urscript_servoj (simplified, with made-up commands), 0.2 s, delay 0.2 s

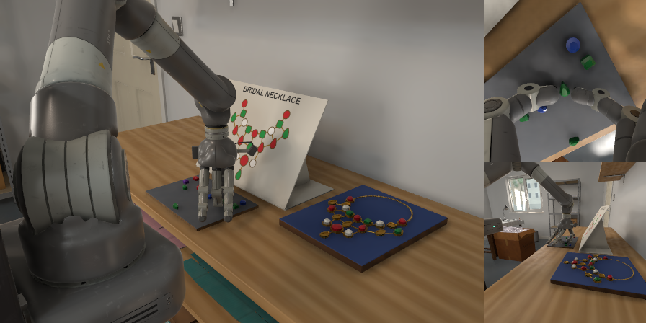R joints -63 49 -38 98 21 58 126, 513 314 815, -5 -5 -100, -67 -73 7, 15, tips 0 -20 158, 30 122 160, 0 18 160, -30 124 157. Torso joints 726. Camera -102 -517 1324, 60 71 -36, 76 -65 -3
servoj([-1.0943, 0.8592, -0.6553, 1.7168, 0.3652, 1.0089, 2.1935])
rq_move(230)
set_thumb([0.000, -0.020, 0.158])
set_index([0.030, 0.122, 0.160])
set_middle([0.000, 0.018, 0.160])
set_ring([-0.030, 0.124, 0.157])
set_torso([0.726])

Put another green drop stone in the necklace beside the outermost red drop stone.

servoj([-1.0947, 0.8590, -0.6551, 1.7180, 0.3661, 1.0075, 2.1937])
rq_move(247)
set_thumb([0.000, -0.015, 0.158])
set_index([0.030, 0.125, 0.157])
set_middle([0.000, 0.011, 0.160])
set_ring([-0.030, 0.124, 0.158])
